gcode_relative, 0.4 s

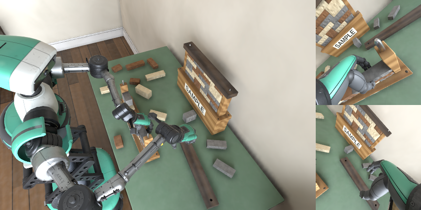R 548 -348 1039, 0 0 -100, 96 30 0, 65, tips 15 7 125, 24 86 125, 6 87 126, -10 40 66, -21 39 60. L 438 -158 899, -11 -1 -99, -99 -1 11, 38, tips 15 -20 124, 24 -73 125, 7 -73 125, -10 -43 56, -22 -42 50. Base. Camera 277 -719 1837, 25 58 -78, 92 -40 0

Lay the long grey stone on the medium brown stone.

T1 G91 G1 X0.0 Y0.0 Z0.0 A0.0 B0.0 C0.0 S64.8
T2 G91 G1 X-0.5 Y0.0 Z-2.4 A0.0 B0.0 C0.0 S38.6
T2 M100 (thumb) -5.0 38.3 13.8
T2 M100 (index) 3.0 -21.0 5.5
T2 M100 (middle) 0.8 -20.6 7.1
